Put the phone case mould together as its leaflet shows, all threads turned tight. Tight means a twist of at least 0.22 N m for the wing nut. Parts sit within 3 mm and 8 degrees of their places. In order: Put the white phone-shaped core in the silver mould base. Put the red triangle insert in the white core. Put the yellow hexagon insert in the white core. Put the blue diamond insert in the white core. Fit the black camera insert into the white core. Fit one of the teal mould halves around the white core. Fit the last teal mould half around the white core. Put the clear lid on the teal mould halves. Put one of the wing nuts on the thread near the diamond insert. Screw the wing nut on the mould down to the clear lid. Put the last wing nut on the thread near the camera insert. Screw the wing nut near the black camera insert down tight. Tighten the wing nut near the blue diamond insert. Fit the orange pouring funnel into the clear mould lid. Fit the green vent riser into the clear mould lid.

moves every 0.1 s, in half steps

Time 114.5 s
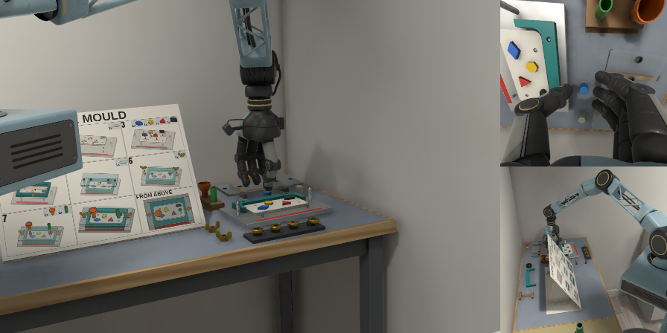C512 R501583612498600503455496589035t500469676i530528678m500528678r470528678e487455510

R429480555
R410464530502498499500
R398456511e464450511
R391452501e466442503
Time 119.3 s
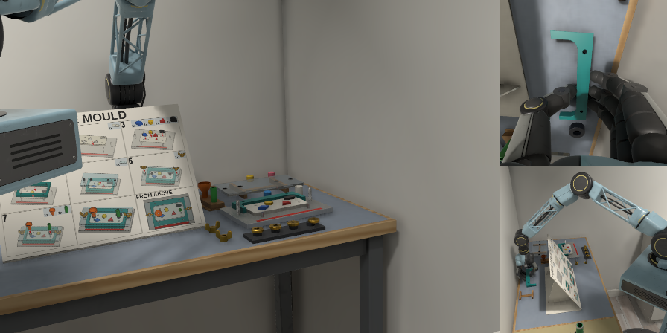C512 R417592620499600502454498589019t500476677i530519678m500519679r470519678e447449534

Rt500507497i500497498m500496498r500497498
Rt500514494i500493497m500493497r500493497
Rt500520491i500490496m500490496r500491496
Ri500491497
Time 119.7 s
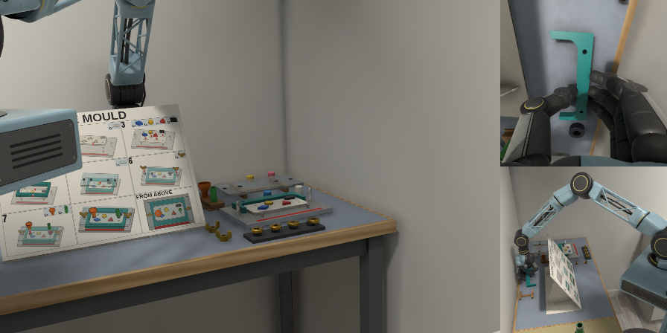C512 R417592620499600502454498589017t500477675i530518678m500517678r470518678e447450534

Ri500490497r500491497
Rt500518493
R500504500
R500500500
R503492501
R507480503
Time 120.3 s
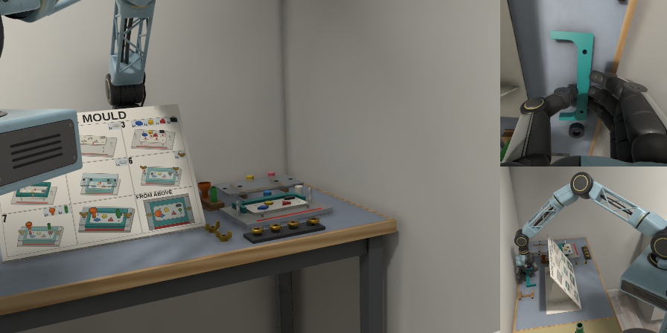C512 R417592620498600503454497589016t500478675i530518678m500518678r470518678e448449534

R519464504e516482488
R535452503500502500500e524478482
R555446505499502498500e529478479
R574442507496502498500
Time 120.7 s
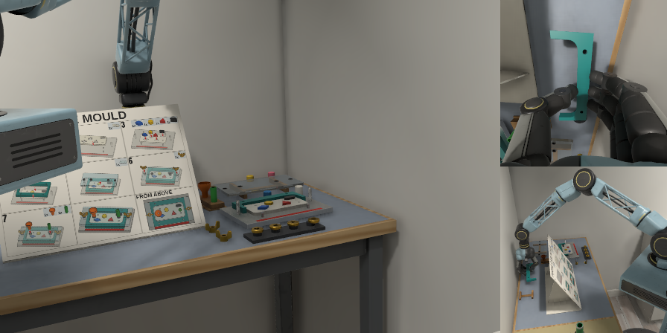C512 R422585621499600503454497589016t500478675i530518678m500518678r470518678e452445530

R584442513496504498500
R593450512497510499500
R599460513497516499500
R603468512497522499500
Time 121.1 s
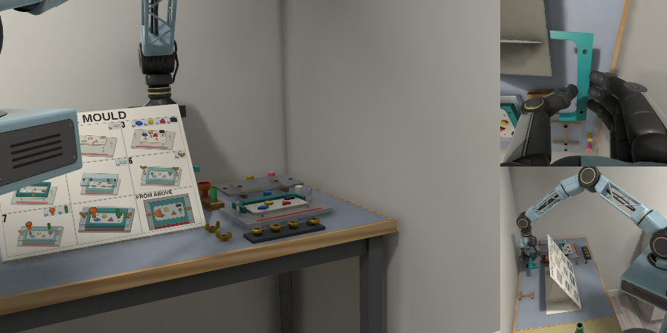C512 R442573624500600501460499592016t500478675i530518678m500518678r470518678e458443526

R603474512499526498500e535512487
R605480511500530500500
R605482508500534500500
R603484505500536500500
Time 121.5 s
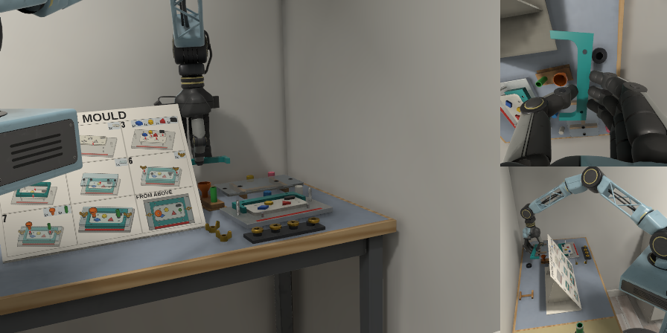C512 R463569626500600500480500598016t500478675i530518678m500518678r470518678e465446524

R590486497502540499500
R580490484502548499500
R567494471500556500500
R554496463499562498500
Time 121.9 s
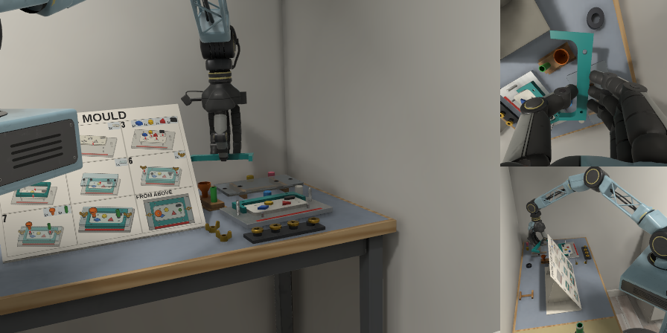C512 R480567624500600500513500599016t500478675i530518678m500518678r470518678e469445521

R549500454499568498500e511470476
R544500450501570497500e513468475
R545502448500570500500e510468475
R543500449500568500500e505468478
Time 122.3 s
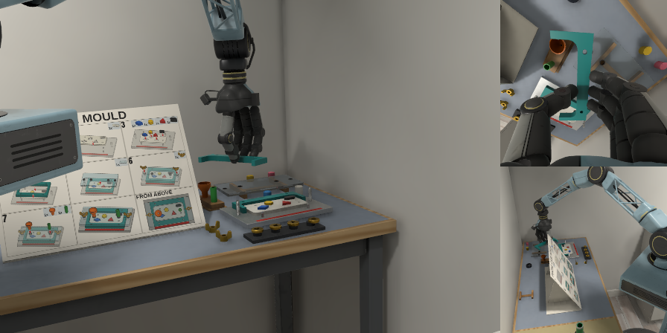C512 R489567614500600500557500582016t500478675i530518678m500518678r470518678e471439516

R544502450500570500500
R544502450500570500500
R541502450500570500500
R538502447500568500500
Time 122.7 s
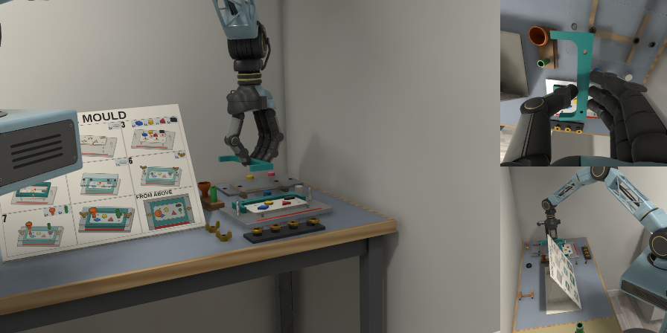C512 R498568604500600500589500545016t500478675i530518678m500518678r470518678e472433512

R531506449500568500500
R528508447499570498500
R522512445499570498500e494476490
R519510445500570500500e494476487
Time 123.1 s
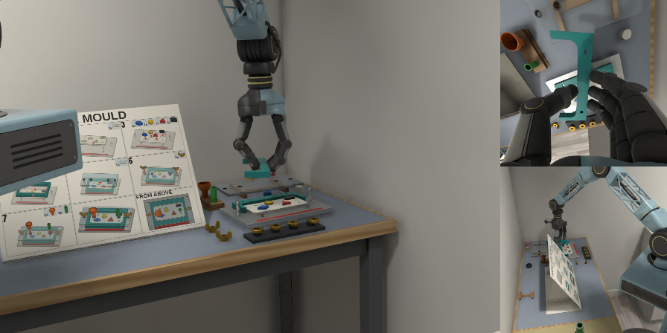C512 R504569594500600500600500498016t500478675i530518678m500518678r470518678e470427510

R519512445500570500500e492480491
R518512446500570500500
R516512447500568500500
R518512443500568500500
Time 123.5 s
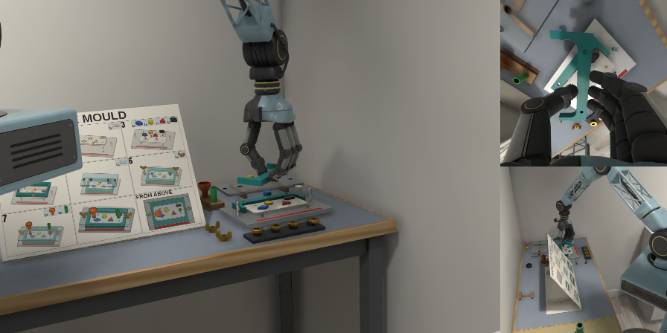C512 R508572583500600500587500451016t500478675i530518678m500518678r470518678e468423508

R518518446499568498500
R516526451496564498500
R513532458496556498500
R512536466496542498500t500517494i500489496r500490497
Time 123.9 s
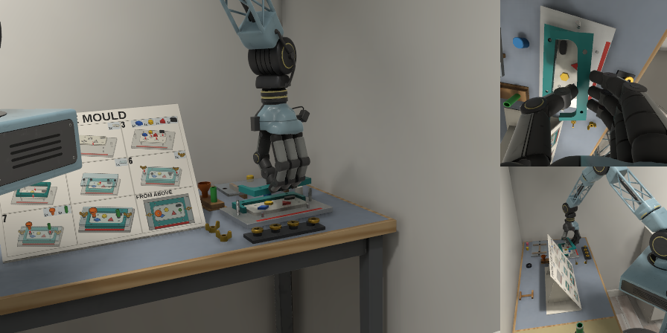C512 R511577573500600499557499418016t500478675i530518678m500518678r470518678e465423509

R507532477496528498500
R501524487496514498500
R501514494499506498500
R500506500
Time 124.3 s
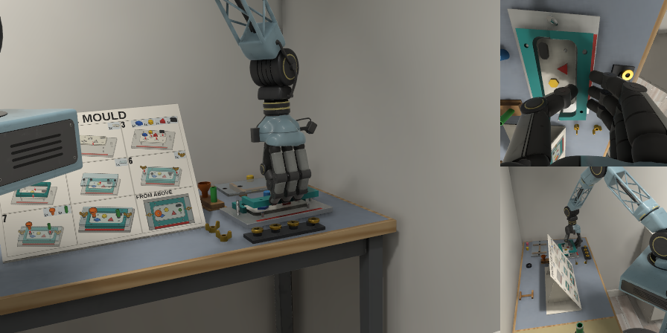C512 R512582569501600497545496411017t500477675i530517678m500517678r470517678e465425512

hold
hold
hold
hold
hold
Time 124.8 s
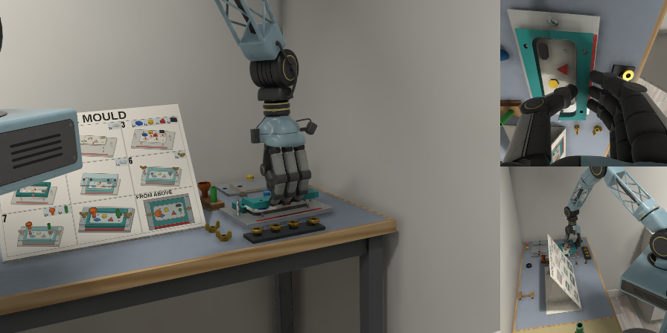C512 R512583569501600497545497411017t500477675i530517678m500517678r470517678e465425512

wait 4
R500504500
R500508500500502500500
R501516502
R501518502e509514503
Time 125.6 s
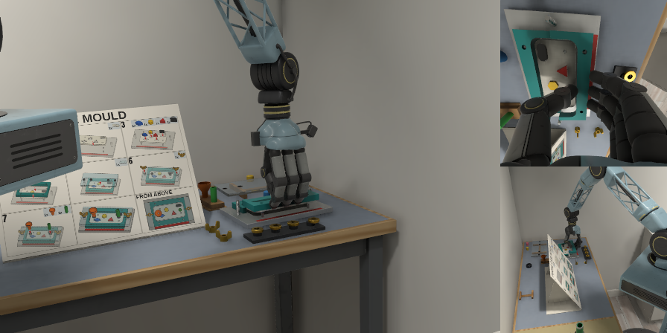C512 R512585570501600497545497411017t500477675i530517678m500517678r470517678e465427513

R501518502e509514503
R500514500e507510503
R500510500
R499508498
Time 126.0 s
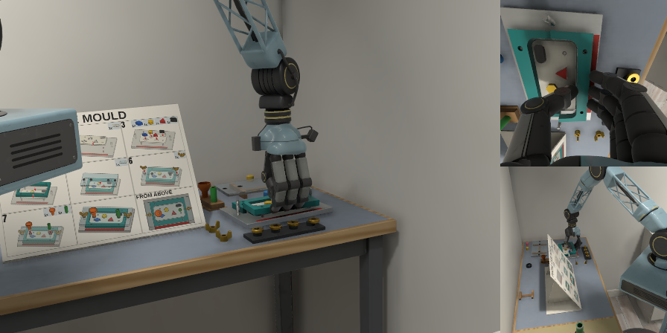C512 R512587570501600497545497411016t500478675i530518678m500518678r470518678e466429513

hold
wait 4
Rt500508497i500494497m500495498r500495498
Rt500499500i500499500m500499500r500499500
Ri500501500m500501500r500501500
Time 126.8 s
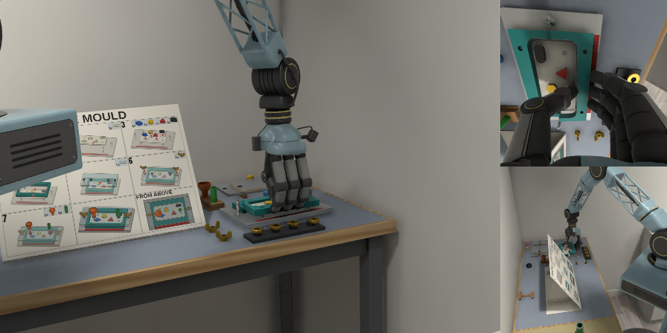C512 R512587570501600497545497411018t500478675i530518678m500518678r470518678e467429513

Rt500499500
Ri500501500m500501500
Rt500498500r500500499
Rt500495500i500503499m500502499r500502499
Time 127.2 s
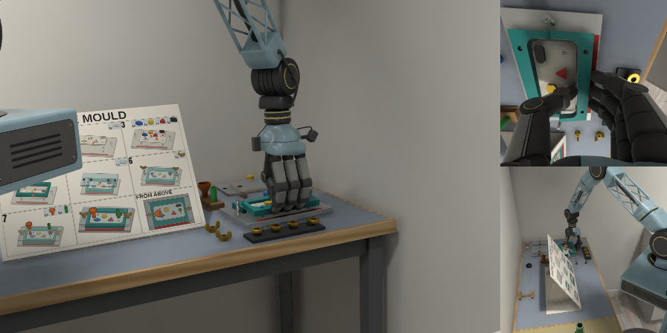C512 R512587570501600497545497411020t500477675i530520679m500520679r470520678e467429513

Rt500494501m500503499r500503499
Rr500502500
Rt500494502m500501500
Rt500494502i500500501
R500504500t500494502r500499500
Rt500494502i500499500
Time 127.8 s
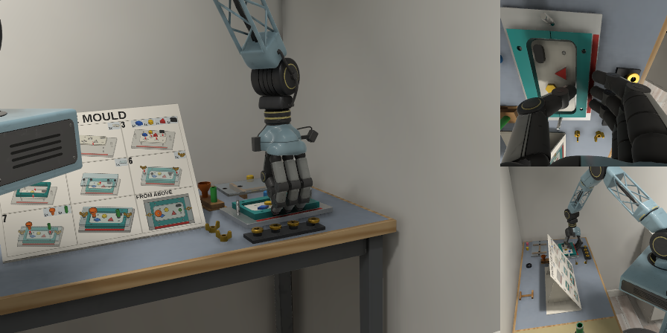C512 R512587570501600497545497411025t500475674i530522678m500523678r470522678e466429513

Rt500494502
Rt500493502
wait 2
R498500501t500494502
R498494501t500494503
R498486504
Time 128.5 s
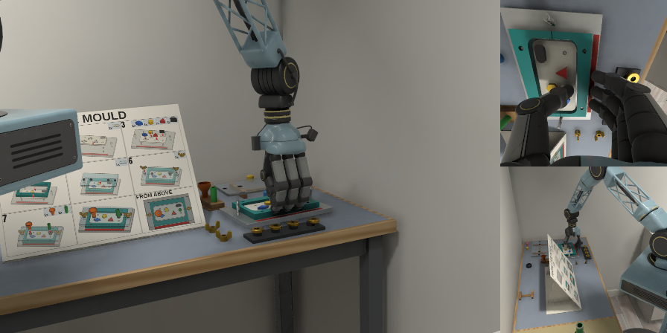C512 R512587570501600497545497411029t500470676i530522678m500523678r470522678e466428513

R499476506502500496500t500499501i500501500r500501500
R496472517508500495500t500504499i500502500m500501500r500502500
R492472529512500492500t500503498i500504500m500504500r500504500
R491476541515502490500t500499499i500507500m500507500r500507501
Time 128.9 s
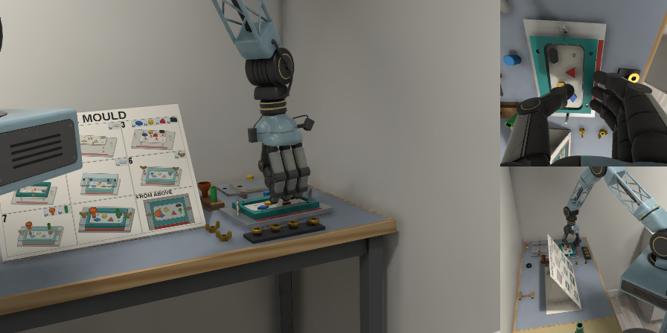C512 R511581574505600503545500410031t500471676i530525678m500525678r470525678e463424512

R488482548519502488500t500494499i500509500m500509500r500509500
R486484549523502488500t500490500i500511500m500511500r500511500
R487484551523500488500t500489500i500511500m500511500r500512500
R487484551521500489500t500488500i500512500m500512500r500512500
